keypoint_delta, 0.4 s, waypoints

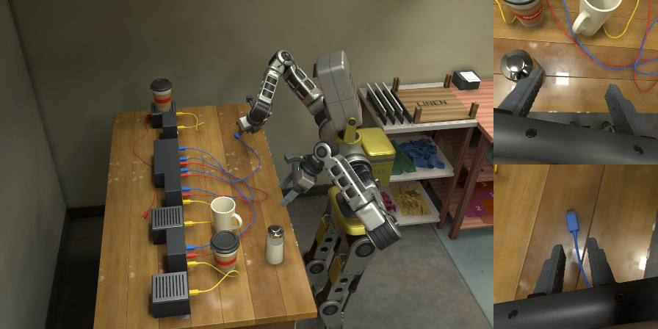R -9 1250 1828, -31 82 48, 84 0 54, 27. L 118 1110 1276, -57 82 1, 2 1 100, 76. Base. Camera 2411, 0 61 79, 100 0 0

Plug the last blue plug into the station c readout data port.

R483525525499500498499500499 L500500500500500495500500504
